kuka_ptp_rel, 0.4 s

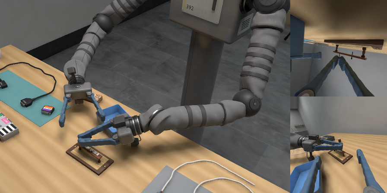R joints 38 32 -53 76 -54 28 -95, 675 -54 69, 54 83 -16, 84 -54 0, 124. L joints 34 18 -41 77 -137 23 -21, 735 20 65, 76 -60 -26, 62 79 0, 2. Camera 1160 620 798, -61 -51 -60, -67 74 6

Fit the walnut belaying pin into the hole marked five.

L: PTP_REL {A1 0.00, A2 -0.01, A3 -0.36, A4 -0.59, A5 0.88, A6 -0.75, A7 -0.46}
L: GRIP(0.0)
